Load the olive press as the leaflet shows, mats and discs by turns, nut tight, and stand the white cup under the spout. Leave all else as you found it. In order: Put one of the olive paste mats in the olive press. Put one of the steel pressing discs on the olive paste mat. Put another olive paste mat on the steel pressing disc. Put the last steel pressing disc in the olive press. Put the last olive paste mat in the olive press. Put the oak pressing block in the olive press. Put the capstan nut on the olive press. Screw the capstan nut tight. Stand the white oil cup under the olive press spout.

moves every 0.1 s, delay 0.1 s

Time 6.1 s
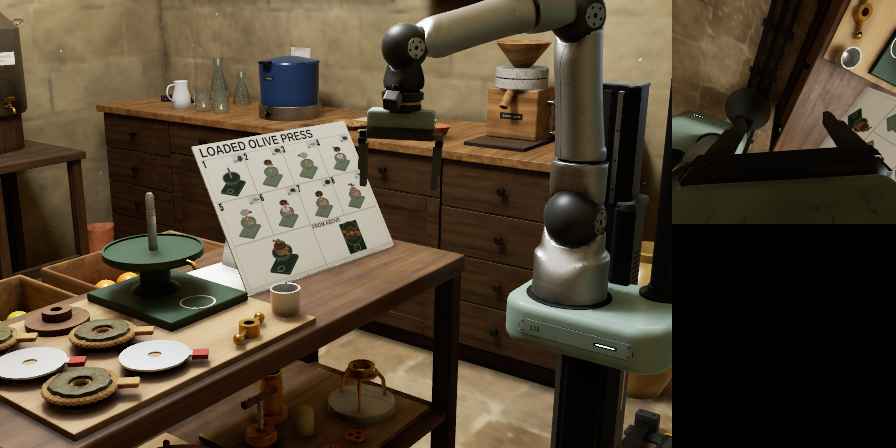C517 R525589584497600497402497520110e608519624

hold
R500500499
R500500496498500500500
R499500489495499501500
R498499483492499502500
R498498476490499503500
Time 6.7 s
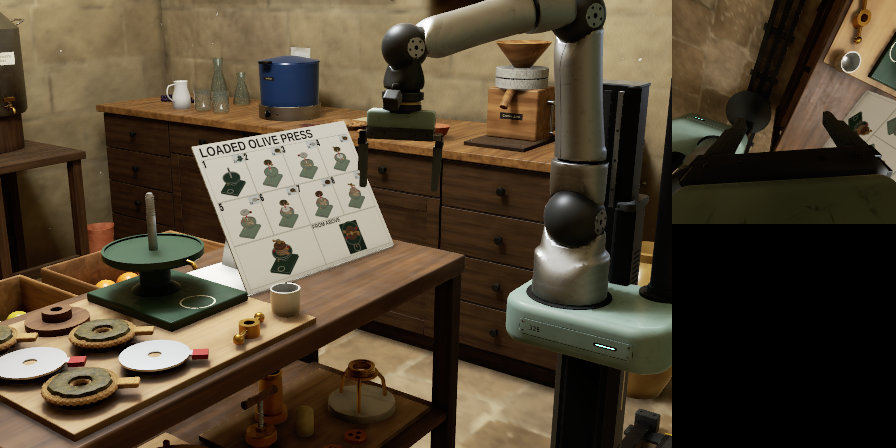C517 R525589582496600493402497519110e608519624

R497497470487499504500
R496494464484499504500
R495490459481499505500
R494486455479501506500
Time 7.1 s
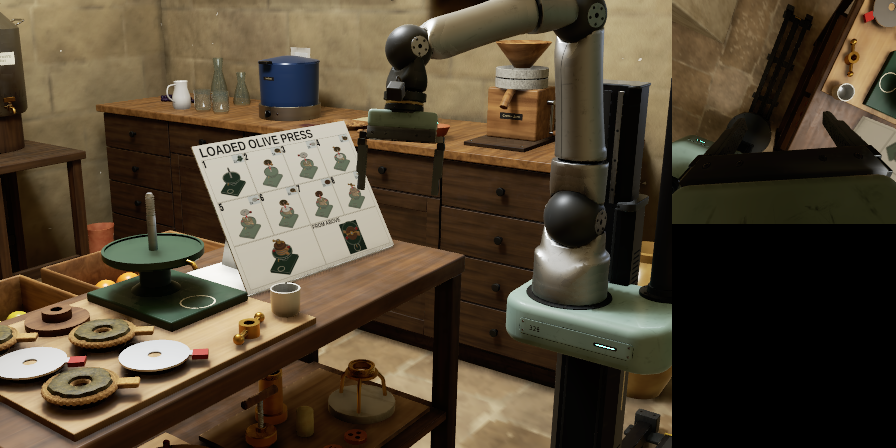C517 R523587569491596474402495519110e609519625

R492481454477503507500
R489476455476505508500e505500499
R487471457475507508500
R483466459473510509500
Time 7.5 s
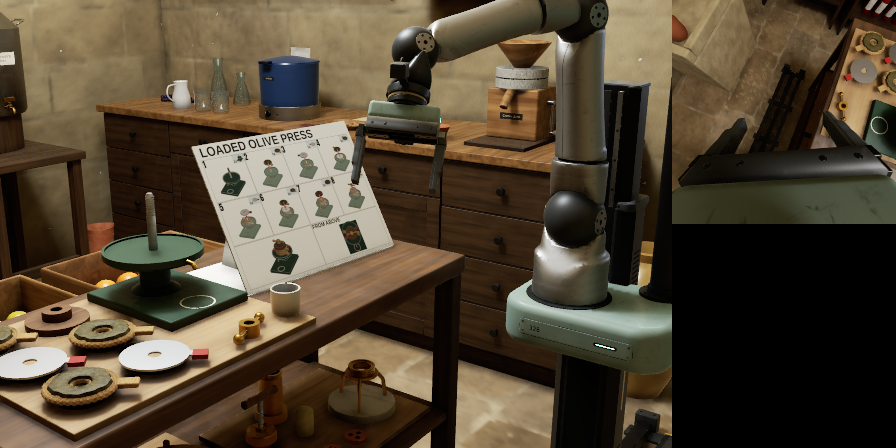C517 R519579550480582446403492524110e610519625

R482464465474512509500
R479464474476515507500
R476465484478518506500e506500498
R475469493479521505500e508500497
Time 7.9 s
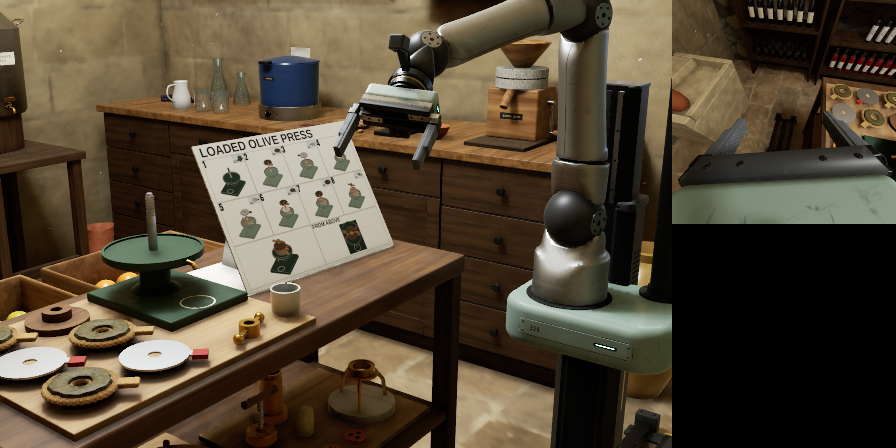C517 R511564535459553426411493544110e611519625

R474474503481524503500e507500498
R475482510484525500500e506500498
R478492518487526497500e505500498
R480502524490528494500e504500498
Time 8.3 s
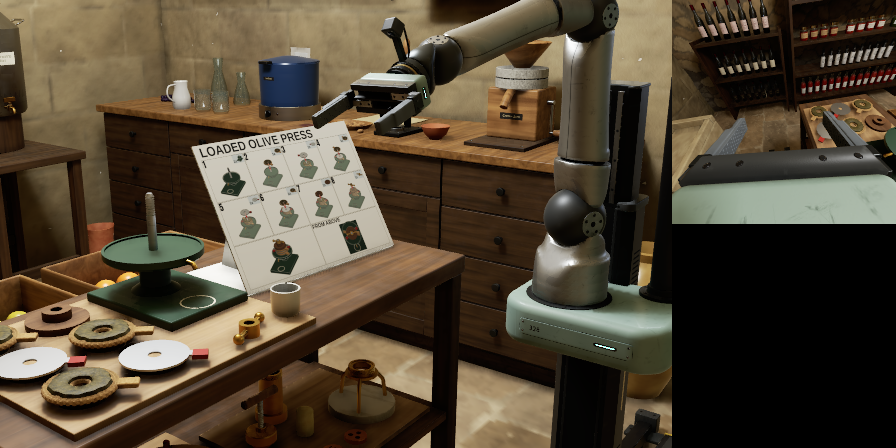C517 R500553535432531433431505572110e614519624

R482509528494528492500e500500496
R484515529498528491500e495500495
R486518528501526490500e489500494
R489519524503523490500
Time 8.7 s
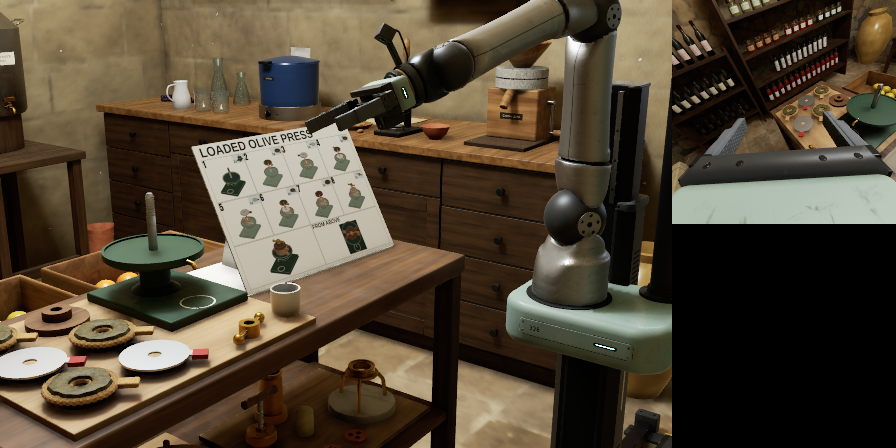C517 R492557547413534463468519593110e614519622

R493518523505520490500
R498517520505518490500
R501516519505517489500
R504515518505515489500
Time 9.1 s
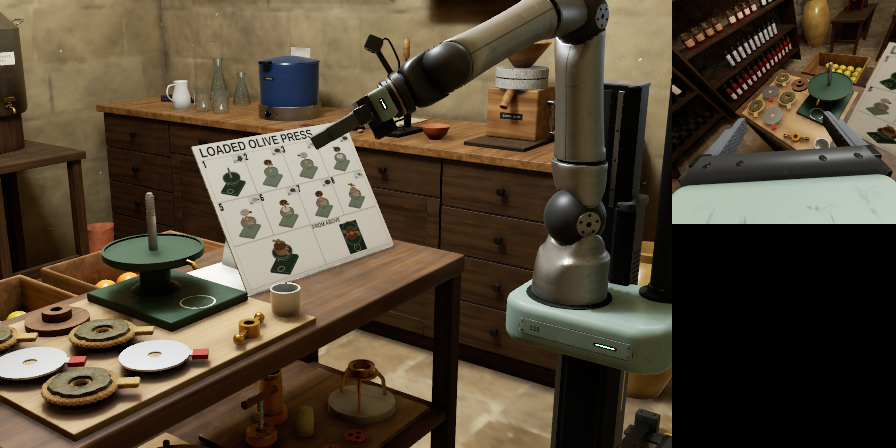C517 R489565557413549494502516599110e607519620

R508514516504512489500e485502500
R510512513504510490500
R509512515504510490500
R509509509503508491500
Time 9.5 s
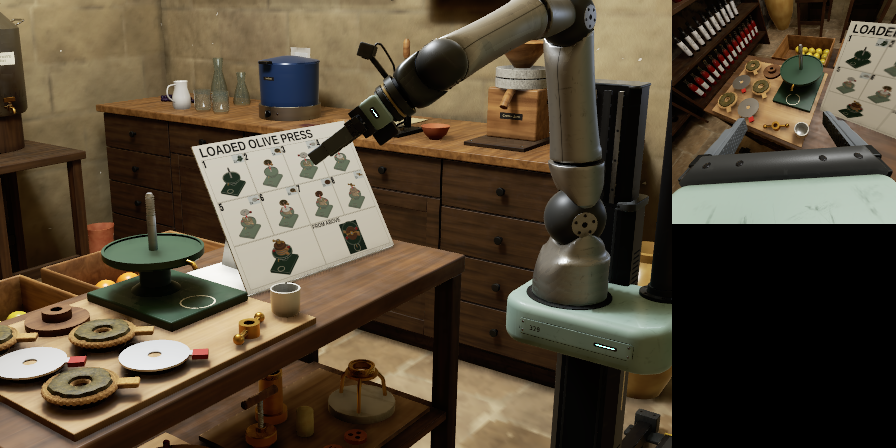C517 R492571564423562513523507597110e601520619

R508506506502506493500
R506505505502504495500
R505503504501502496500
hold
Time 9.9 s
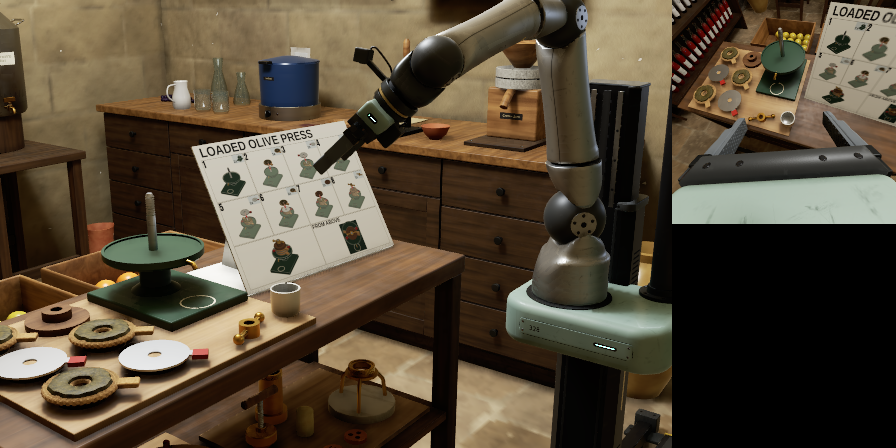C517 R496574568432570522532501595110e598521619

hold
hold
hold
B507500500
B518500500
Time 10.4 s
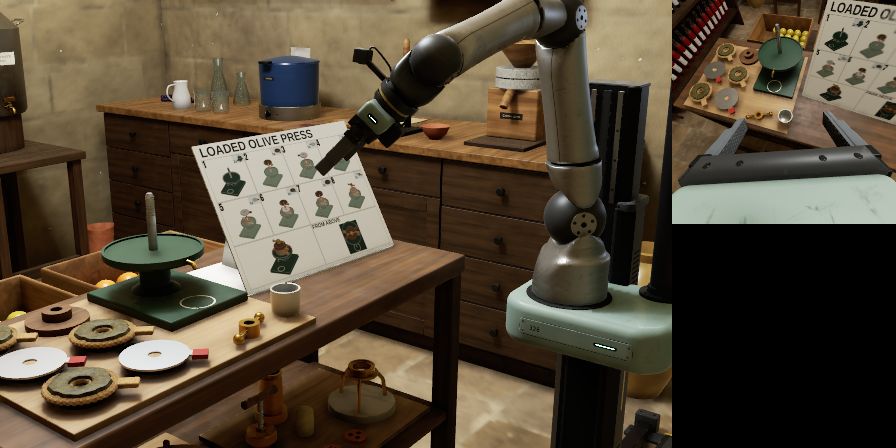C517 R497574568433571523533500595110e598521619

B531500500
B542500500
B551500500
B557500501
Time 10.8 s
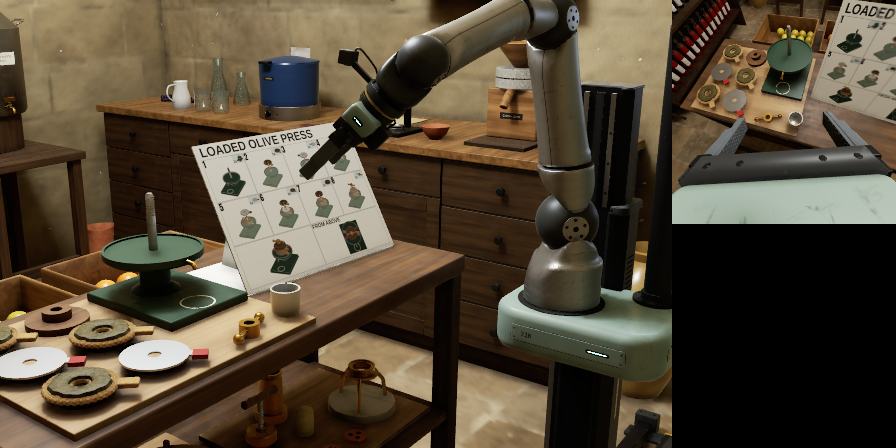C517 R489574559433571523533500595110e590521610

B561500501
B563500500
B561500500
B556500500
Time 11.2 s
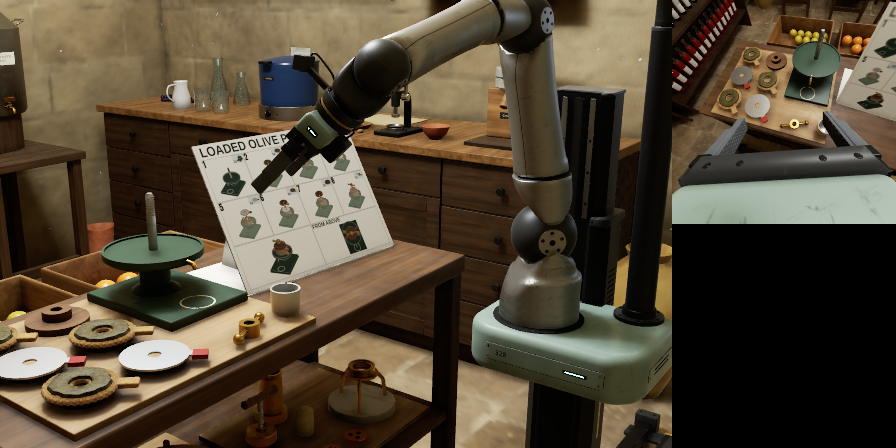C517 R472574538433571523533500595110e574521589

B550500500
B541500500
B531500501
B519500501
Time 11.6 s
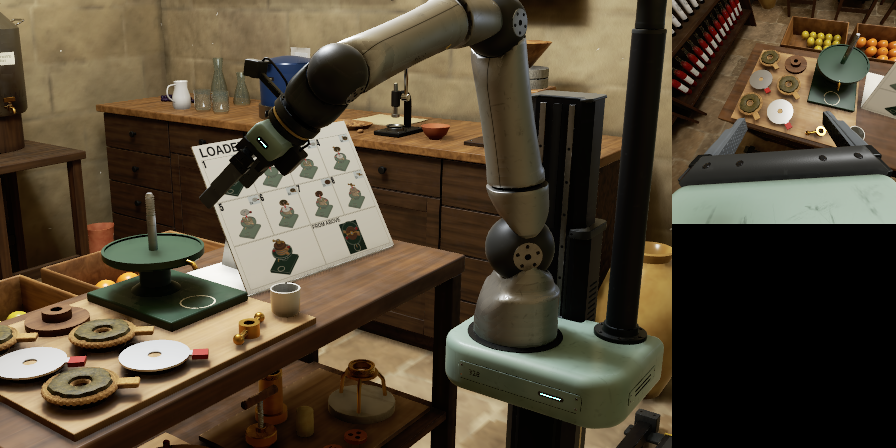C517 R458575520433571523533500595110e559521571

hold
hold
hold
hold
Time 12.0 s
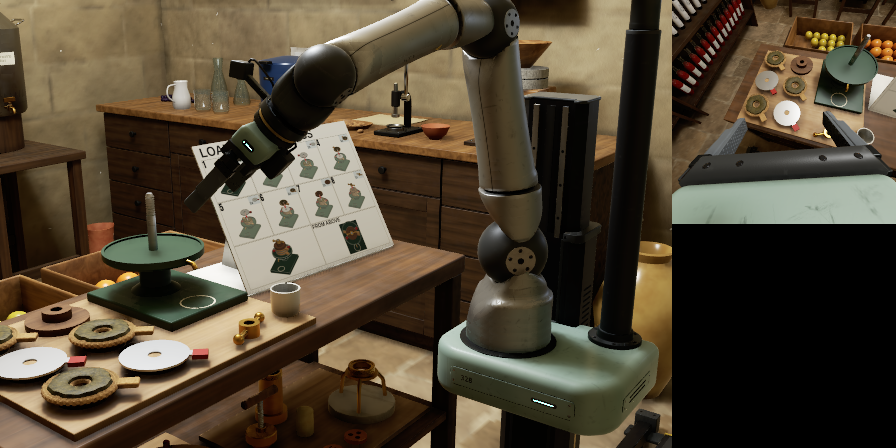C517 R455574516433571523532500595110e556521568

hold
R500501500500500500460
R497505498500499500460
R494512496500497500460
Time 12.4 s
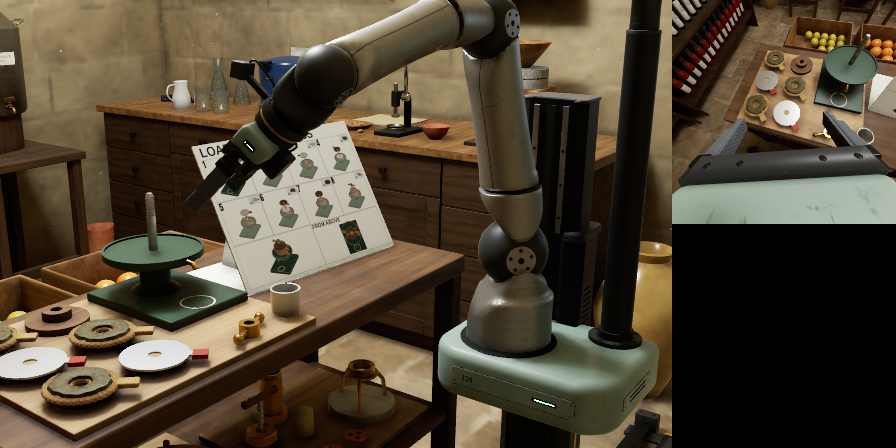C517 R455575516433571522532500595110e556521568

R488524493500494501500
R483533490500492501460
R480541488500490501472
R478545487500489501500
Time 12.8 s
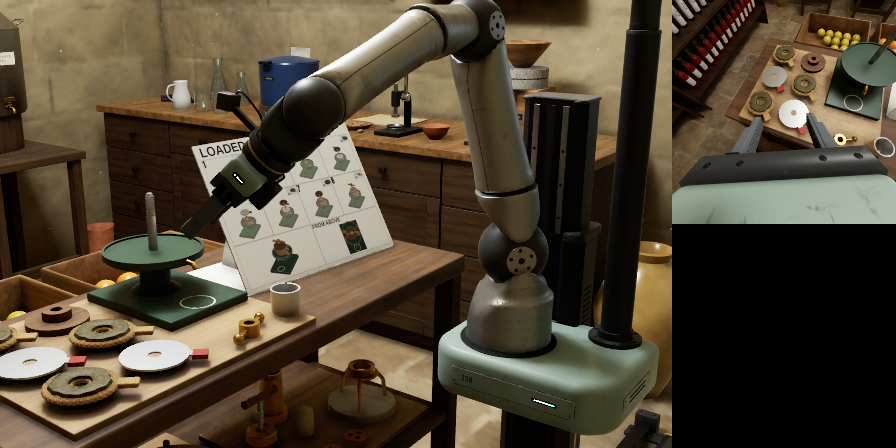C517 R449587513431570516523500597050e551522567

R477546486500489501500
R477547486500489501500
R478546486500489502500
R478545487500489502500e465517496
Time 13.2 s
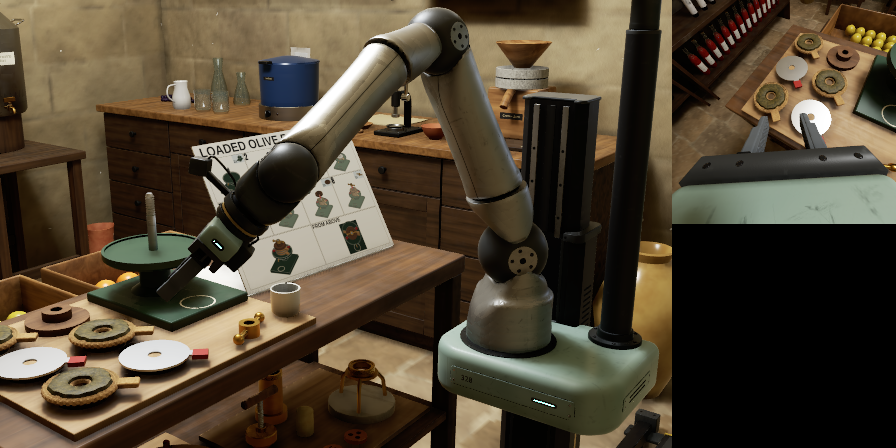C517 R439607507428569505507500600044e537526565

R481543489500489501500
R484539492500491501500
R490528494499493501500
R494517497499496500500
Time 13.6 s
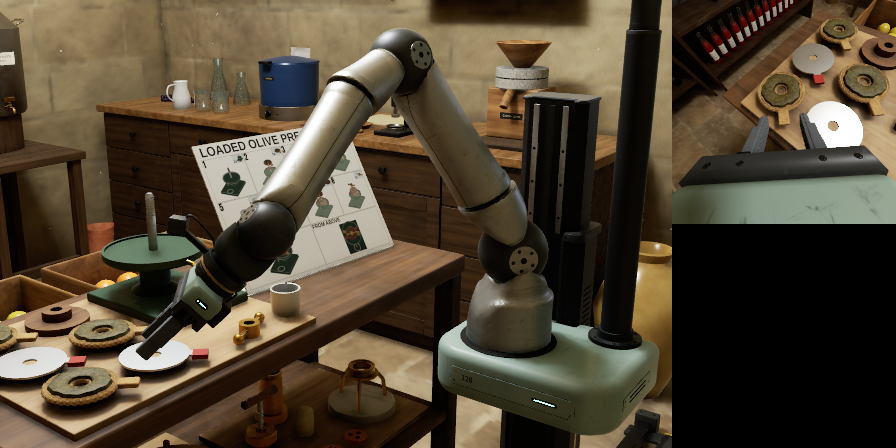C517 R431625502427568494492500600044e523534563

R498507501500498500500
hold
R500500500
hold
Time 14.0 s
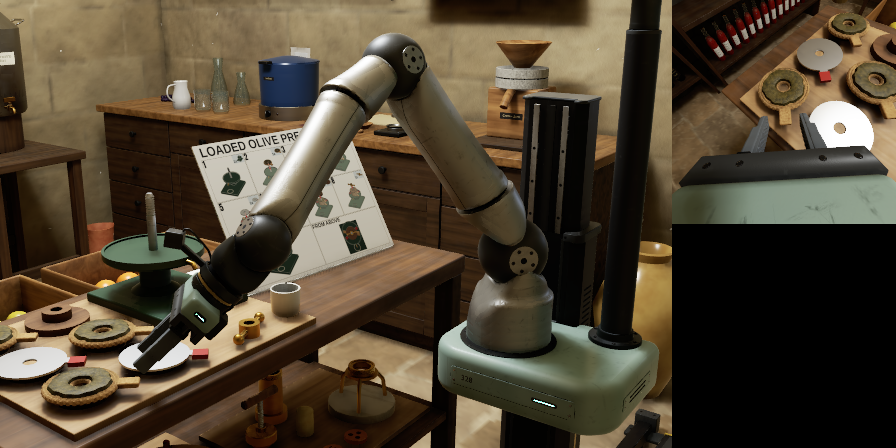C517 R430628502427568492489500599044e520536563

R499501500
R497504500
R495508500
R492512499
R490515499500500501500
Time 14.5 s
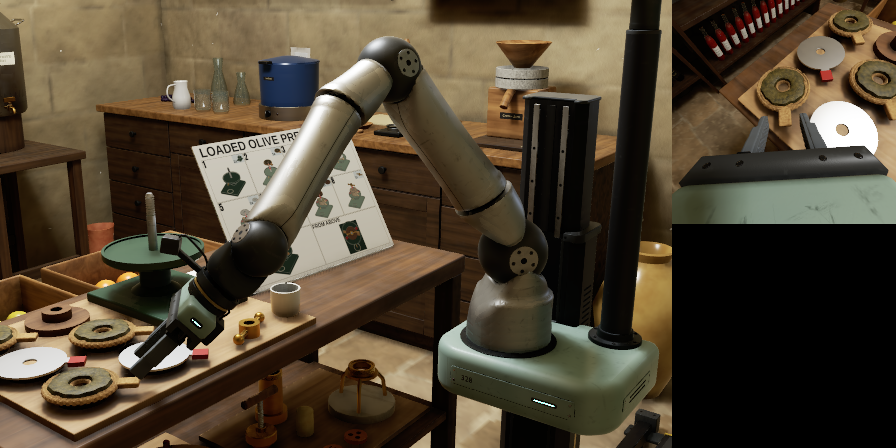C517 R428631502427568492489500599044e519537563

R490515500
R494510499
R497505499
R499501500
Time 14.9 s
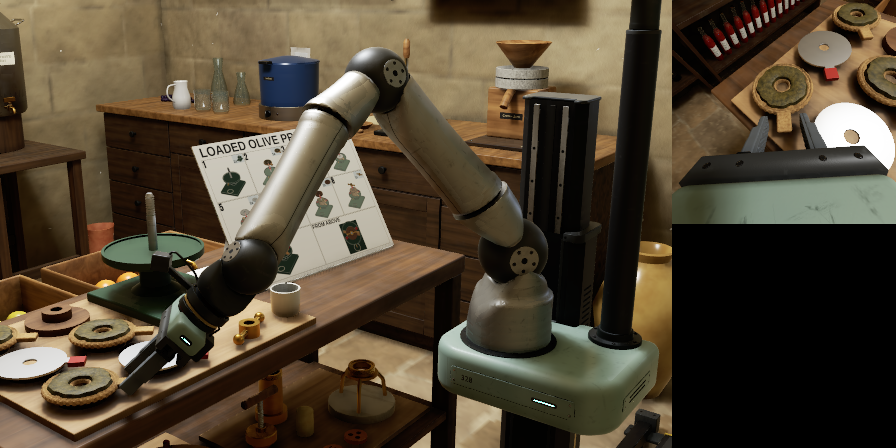C517 R425636502427568492489500599044e514541561

hold
R500500500500500500460
R500500500500500500460
R500500500500500500463
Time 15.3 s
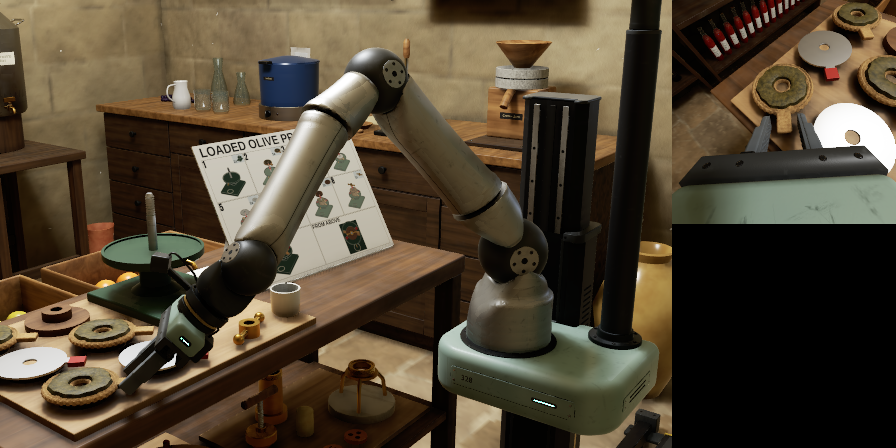C517 R425636502427568492489500599023e514541561

hold
R500499500
R500494500
R500486501
R500474505
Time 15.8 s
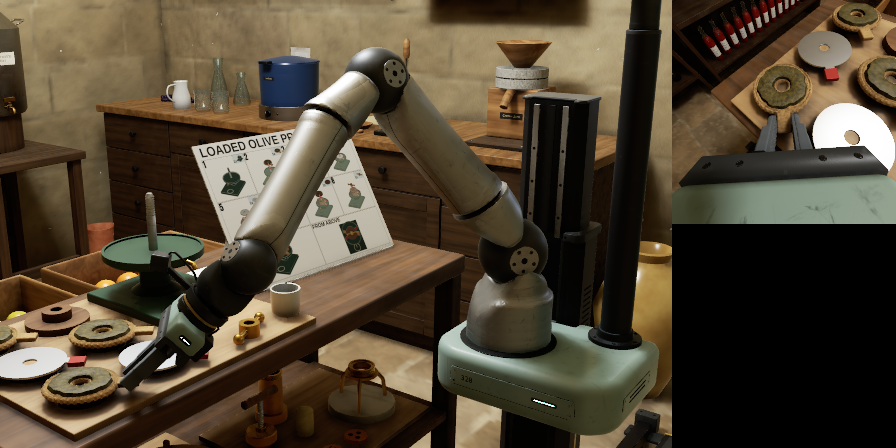C517 R425635502427568492489500599021e514540561

R501464511500501500500
R502462523500504500500
R502466536500506500500
R502470544500507500500e527483520
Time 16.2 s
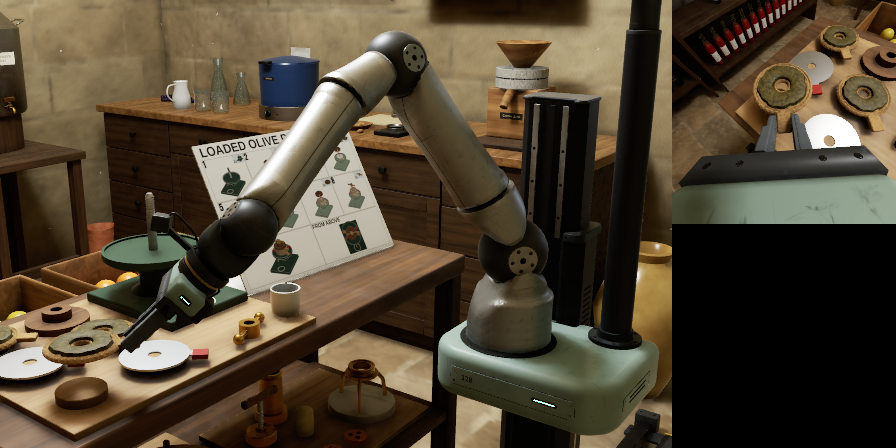C517 R425622507427568494492500600021e523534565

R503473546500507500500
R503473546500507500500
R503473546500507500500
R502473546500507500500
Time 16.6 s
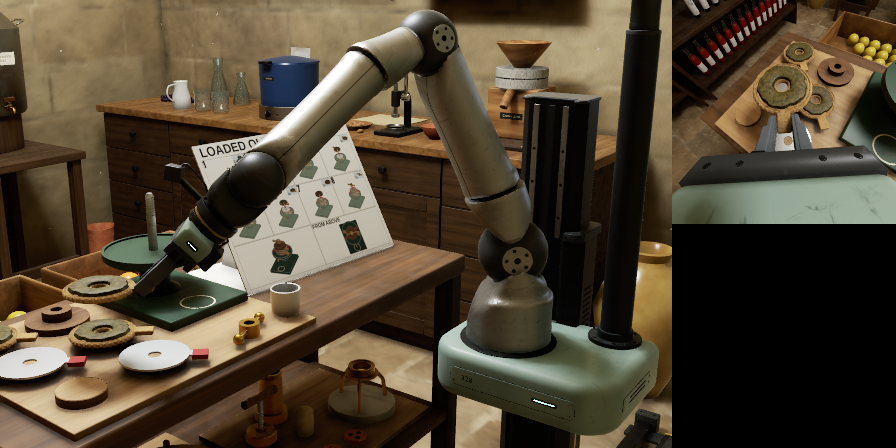C517 R427609527426568501502500600021e536527573

R502474546500507500500
R502473546501507500500
R502473546501507500500
R502473547500508500500
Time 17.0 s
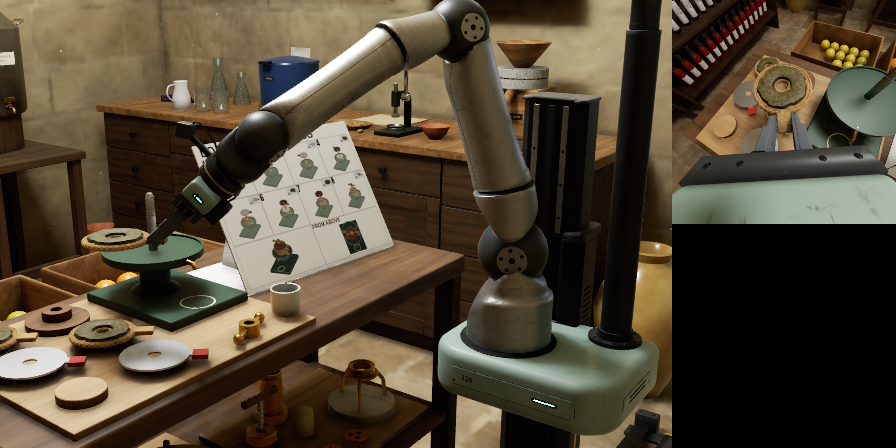C517 R428597548427568509512500599021e548522576

R502474547500508500500
R502478549500507500500
R501484550500507500500
R501491548500507501500
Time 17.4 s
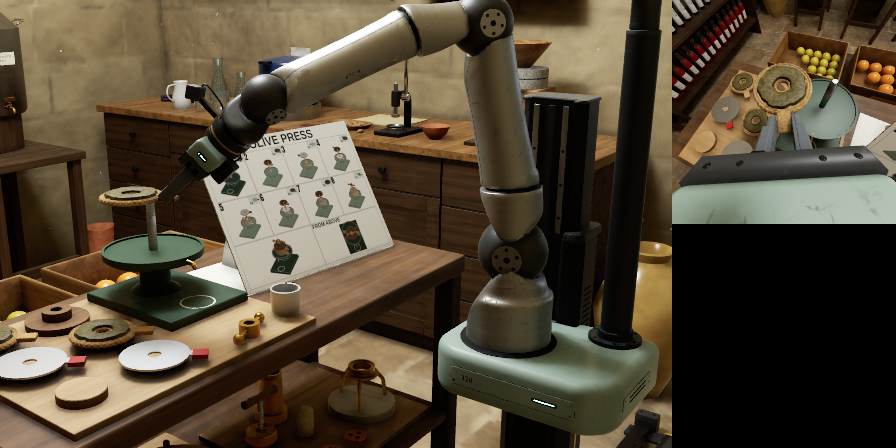C517 R430586569429568517523500597021e557520576

R501497543501506501500
R502500532501504500500
R501501519500503500500
R500500508
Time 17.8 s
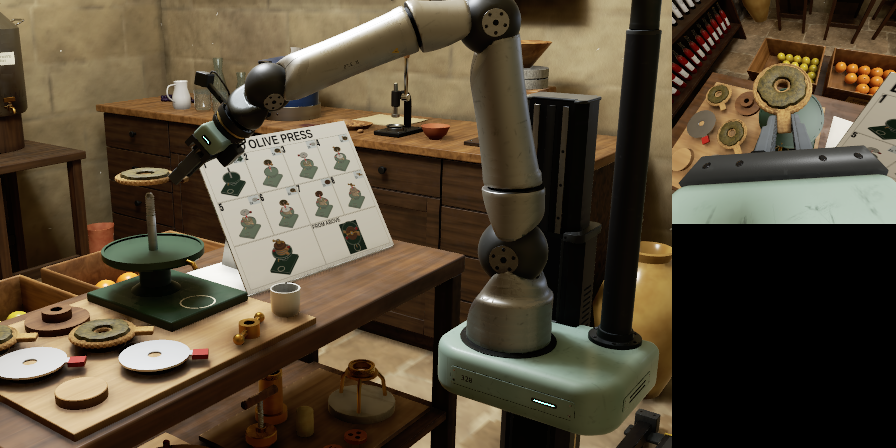C517 R431584587430568523532500595021e559520577

hold
hold
R500500500
R500501500
R500505500
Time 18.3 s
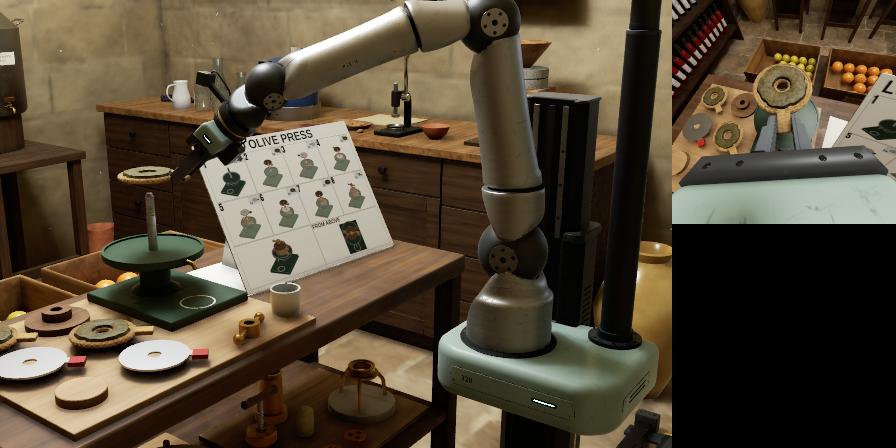C517 R431584589430568524533500594021e559520577

R501510500
R501514500
R500516500
R500515499
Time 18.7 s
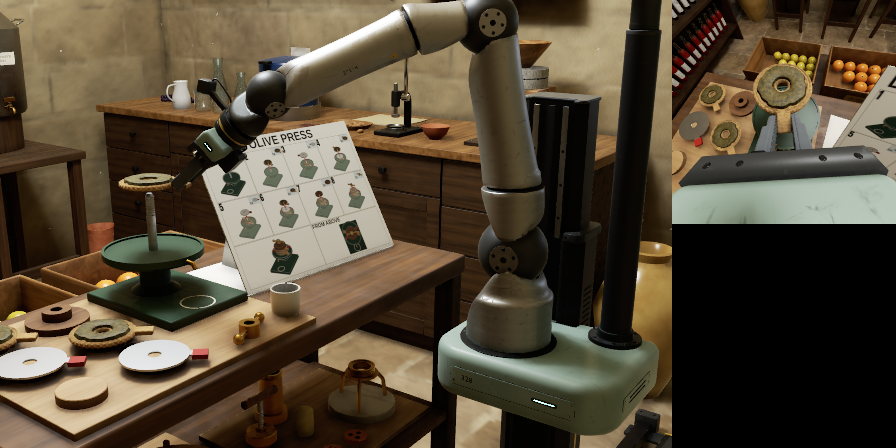C517 R431588589430567524533500594021e558520578

R500514499
R500519500
R500526501
R500532500
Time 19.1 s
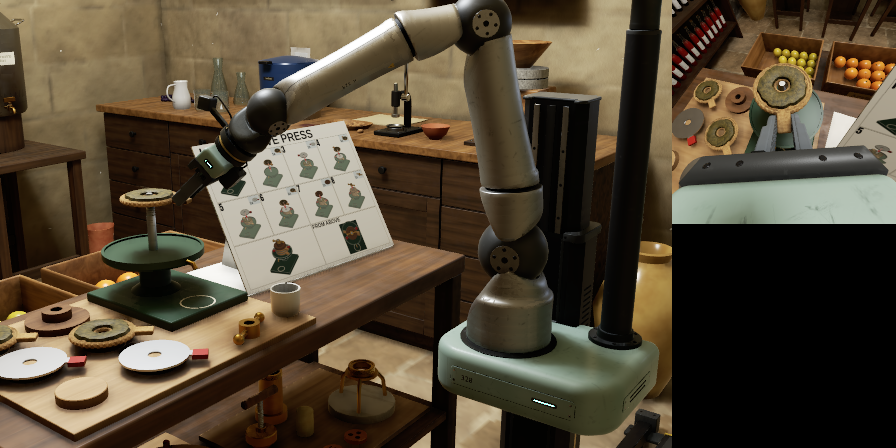C517 R431596589430567524533500594021e555521579

R500534499
R500533499e483504506
R501529500
R500521501
